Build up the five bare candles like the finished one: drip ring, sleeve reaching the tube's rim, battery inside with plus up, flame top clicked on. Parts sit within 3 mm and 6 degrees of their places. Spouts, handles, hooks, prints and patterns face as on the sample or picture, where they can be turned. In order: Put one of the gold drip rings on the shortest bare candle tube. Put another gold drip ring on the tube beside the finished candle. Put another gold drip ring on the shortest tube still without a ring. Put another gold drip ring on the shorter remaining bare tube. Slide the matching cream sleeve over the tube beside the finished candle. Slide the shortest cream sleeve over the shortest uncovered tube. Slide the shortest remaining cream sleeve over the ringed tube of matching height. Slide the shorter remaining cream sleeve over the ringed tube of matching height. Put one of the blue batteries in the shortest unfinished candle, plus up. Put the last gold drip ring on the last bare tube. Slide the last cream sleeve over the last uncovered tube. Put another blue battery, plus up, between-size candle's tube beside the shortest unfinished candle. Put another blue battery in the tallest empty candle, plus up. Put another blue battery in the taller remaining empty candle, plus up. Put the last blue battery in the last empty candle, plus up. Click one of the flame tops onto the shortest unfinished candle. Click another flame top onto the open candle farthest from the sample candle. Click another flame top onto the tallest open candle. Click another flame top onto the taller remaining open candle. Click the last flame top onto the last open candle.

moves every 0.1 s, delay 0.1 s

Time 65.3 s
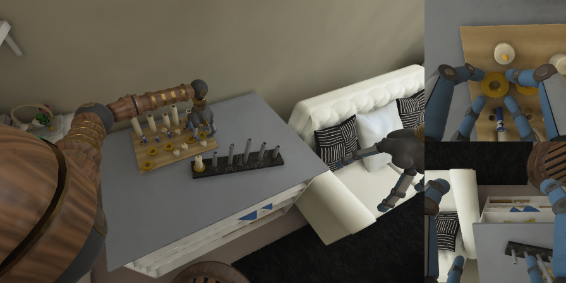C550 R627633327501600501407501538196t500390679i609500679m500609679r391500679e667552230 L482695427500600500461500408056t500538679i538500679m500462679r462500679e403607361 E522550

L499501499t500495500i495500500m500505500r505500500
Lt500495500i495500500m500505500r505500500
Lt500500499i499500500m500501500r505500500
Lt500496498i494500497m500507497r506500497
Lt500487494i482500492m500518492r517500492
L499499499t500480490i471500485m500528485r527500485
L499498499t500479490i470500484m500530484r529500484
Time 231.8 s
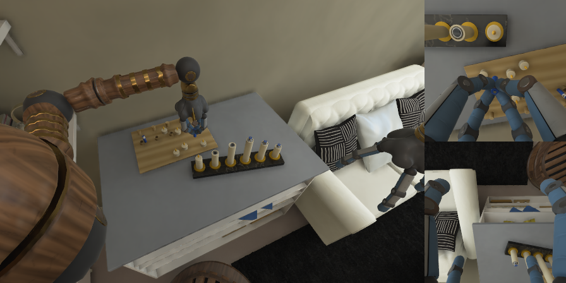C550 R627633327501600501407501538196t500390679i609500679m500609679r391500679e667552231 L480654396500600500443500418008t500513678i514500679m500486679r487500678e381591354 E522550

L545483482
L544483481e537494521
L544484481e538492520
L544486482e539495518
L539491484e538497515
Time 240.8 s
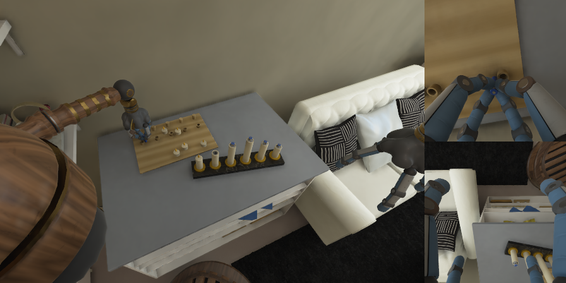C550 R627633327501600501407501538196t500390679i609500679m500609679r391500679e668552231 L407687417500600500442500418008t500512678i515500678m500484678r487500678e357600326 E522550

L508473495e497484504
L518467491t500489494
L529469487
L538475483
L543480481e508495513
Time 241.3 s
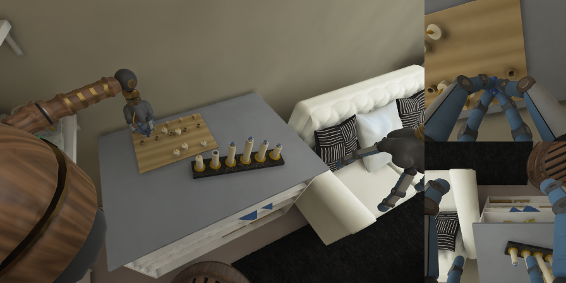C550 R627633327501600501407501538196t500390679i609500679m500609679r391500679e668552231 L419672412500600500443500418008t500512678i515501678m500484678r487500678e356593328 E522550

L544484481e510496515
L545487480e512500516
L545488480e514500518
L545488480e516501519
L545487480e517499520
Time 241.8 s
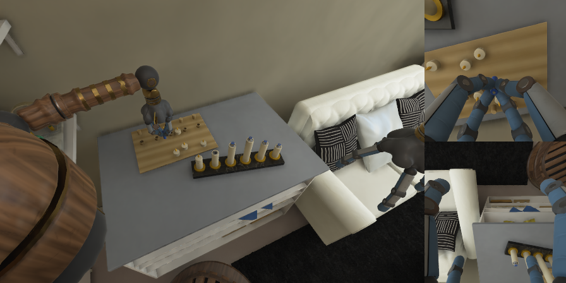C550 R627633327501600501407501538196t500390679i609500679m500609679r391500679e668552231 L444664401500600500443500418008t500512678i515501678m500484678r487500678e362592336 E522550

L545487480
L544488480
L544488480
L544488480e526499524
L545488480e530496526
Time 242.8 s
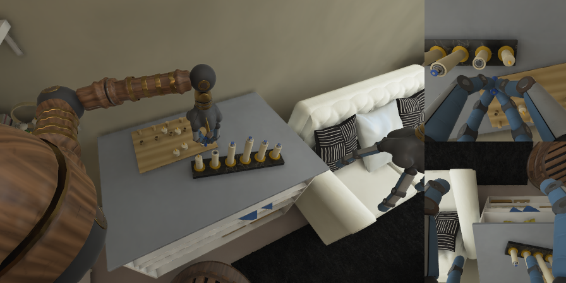C550 R627633327501600501407501538196t500390679i609500679m500609679r391500679e667552231 L493653380499600500443500418008t500512678i515501678m500484678r487500678e391591361 E522550

L520504489
L510506494
L503504498
hold
hold
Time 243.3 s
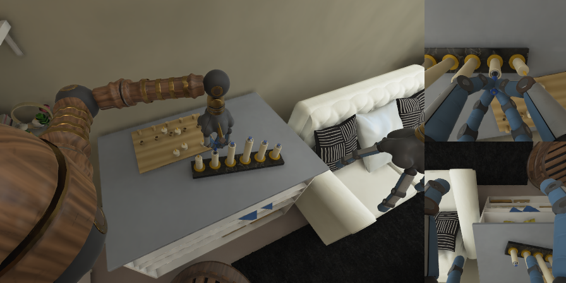C550 R627633327501600501407501538196t500390679i609500679m500609679r391500679e667552231 L500655377500600500443500418008t500512678i515501678m500484678r487500678e397592363 E522550

hold
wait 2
L498500499
hold
hold
L499499500
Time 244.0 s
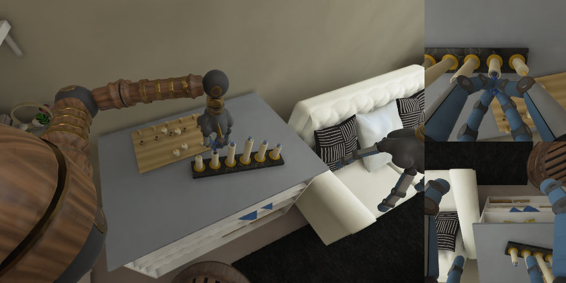C550 R627633327501600501407501538196t500390679i609500679m500609679r391500679e667552231 L499655377500600500443500418008t500512678i515501678m500484678r487500678e396593363 E522550

hold
L499499499
L499502499
L500508498
L500511498
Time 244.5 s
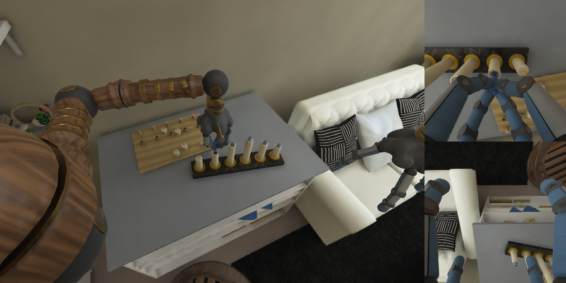C550 R627633327501600501407501538196t500390679i609500679m500609679r391500679e667552231 L499655377500600500443500418008t500512678i515501678m500484678r487500678e396593363 E522550

L500509499
L499507499
L499507499
L499505499
Li483499490m501517490r516499490
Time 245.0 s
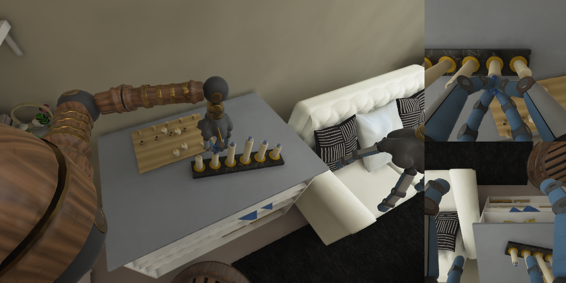C550 R627633327501600501407501538196t500390679i609500679m500609679r391500679e667552231 L500661377500600500443500418008t500512678i515501678m500484678r487500678e396596362 E522550

hold
hold
L499506499
L499514499t500492495i487499493m500513493r512500493
L499514500t500497499i496500498m500505498r504500498
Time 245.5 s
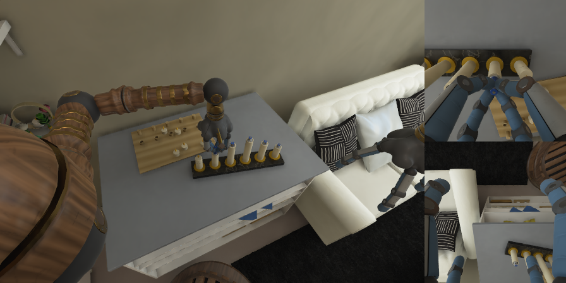C550 R627633327501600501407501538196t500390679i609500679m500609679r391500679e667552231 L500663377500600500443500418008t500512678i515500678m500484678r487500678e396597362 E522550

L500511499t500501500i501500500m500499500r499500500
Lt500501500i501500500m500499500r499500500
L499501499t500502499i502500499m500498499r498500499
Lt500502499i502500499m500498499r498500499
L499498499e502496502
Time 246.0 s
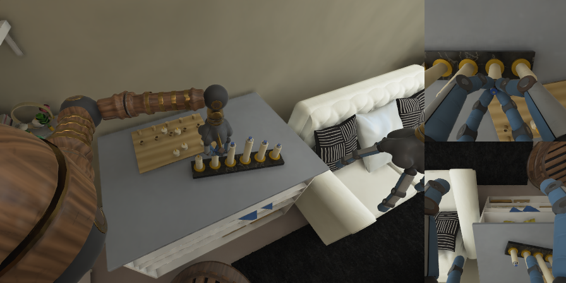C550 R627633327501600501407501538196t500390679i609500679m500609679r391500679e667552231 L499668377500600500443500418013t500515678i517501678m500482678r485500678e396600361 E522550

L499489501t500508500i507500500m500493500r493500500e501491504
L496481506t500513501i512500501m500487501r487500501
L490481521t500515501i514500501m500486501r485500501
L483487537i509500501m500491501
L479498545m500497500
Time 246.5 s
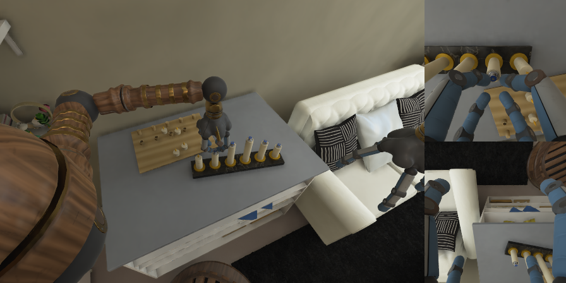C550 R627633327501600501407501538196t500390679i609500679m500609679r391500679e667551231 L497660384500600500442500418040t500529679i529501678m500469678r472500678e394594361 E522550

L478509547e496496499
L479519545
L481526539
L487532528
L492533516e505514498
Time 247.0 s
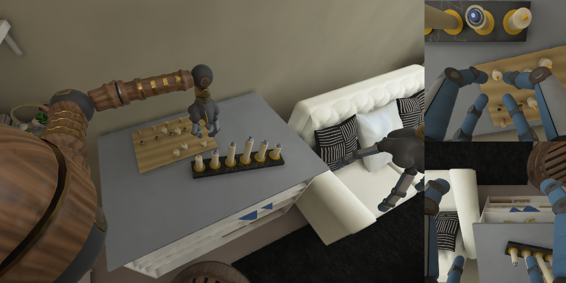C550 R627633327501600501407501538196t500390679i609500679m500609679r391500679e667551230 L487668406500600499443499418044t500532679i531501679m500468678r468500679e393595360 E522550

L496527507e505510499
L499517501
L499508499
hold
hold
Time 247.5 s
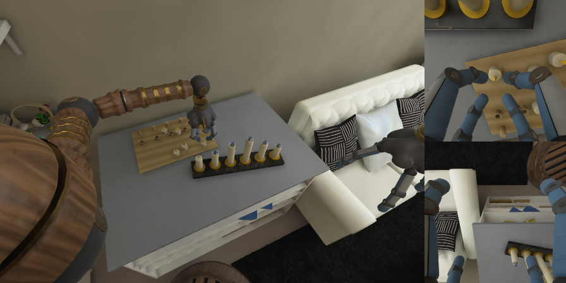C550 R627633327501600501407501538196t500390679i609500679m500609679r391500679e667552230 L485681411500600500443500418044t500532679i531501679m500468678r468500679e394600359 E522550

hold
L500509499
L501520498
L501526498
L499526499t500497500i497499500m500502500r503500500
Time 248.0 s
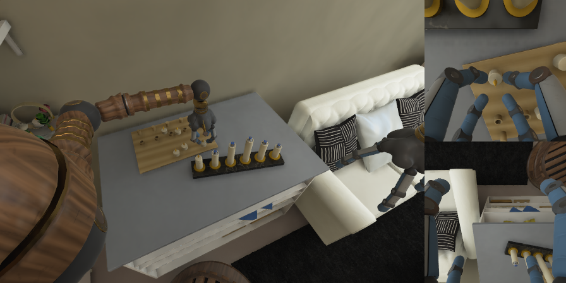C550 R627633327501600501407501538196t500390679i609500679m500609679r391500679e667552231 L485686411500600500442500418044t500532679i531501679m500468678r468500679e395603359 E522550

L499519499t500495500i495499500m500504500r505500500e506508500
L500511499t500495500
L499505499t500495500i495500500m500504500r505500500
Lt500495500i495500500m500504500r505500500
Lt500495500i495500500m500504500r505500500
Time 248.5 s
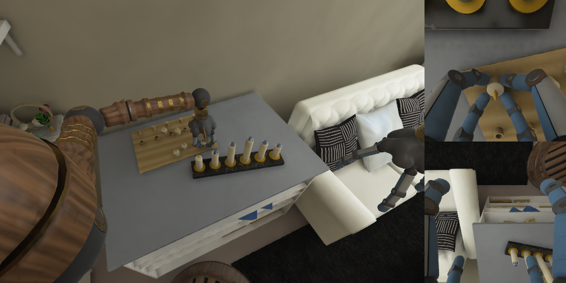C550 R627633327501600501407501538196t500390679i609500679m500609679r391500679e667552230 L485695411500600500443500418034t500526679i526500679m500472679r473500679e396607358 E522550

Lt500495500i495500500m500504500r505500500
Lt500499500i499500500m500505501r501500500
Lt500495497i492500496m500506497r508500496
Lt500491495i485501492m500513493r515500492
Lt500486492i480500488m500518488r520500488
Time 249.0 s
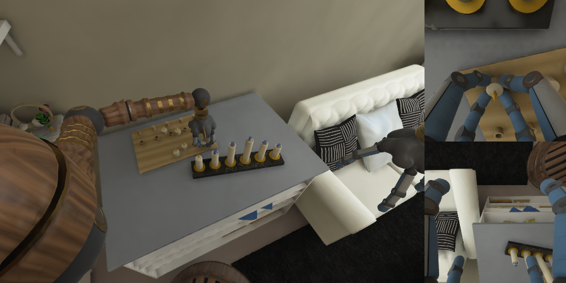C550 R627633327501600501407501538196t500390679i609500679m500609679r391500679e667552231 L485694411500600500443500418027t500522679i523500679m500475679r477500679e396607358 E522550

L499498500m500518490r519500489
L500490499
L500480499t500488494i481500490
L503468498r518499490
L508458497e503479510
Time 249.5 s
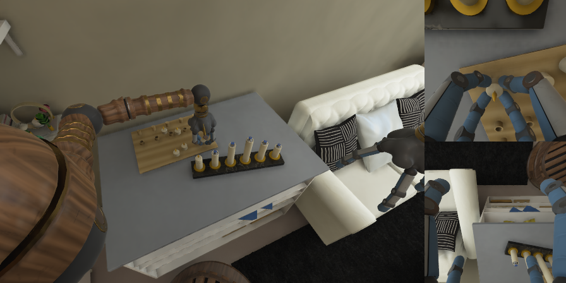C550 R627633327501600501407501538196t500390679i609500679m500609679r391500679e667552230 L485688411500600500443500418026t500521678i522500678m500476678r477501678e396605358 E522550

L515454496e509476513
L523454494e517479515
L531459491e525482517
L538466490e529485517
L543473489e535488517
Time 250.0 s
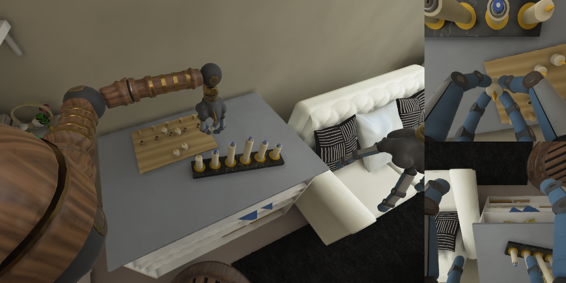C550 R627633327501600501407501538196t500390679i609500679m500609679r391500679e667552231 L500663407500600500443500418026t500521678i522500679m500476678r477500678e404592366 E522550

L545477488e539490516
L547480488e543491515
L548482488e544492513
L547482487e544492511
L547481487e545491509
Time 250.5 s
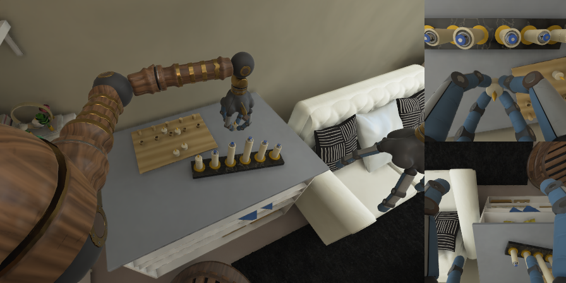C550 R626633327501600501407501538196t500390679i609500679m500609679r391500679e667552230 L527652401500600500443500418026t500521678i522500679m500476678r477500678e426587374 E522550

L547482488e546491507
L547482488e547490505
L547482488e547490503
L547484487e547492500
L547493487e547496497
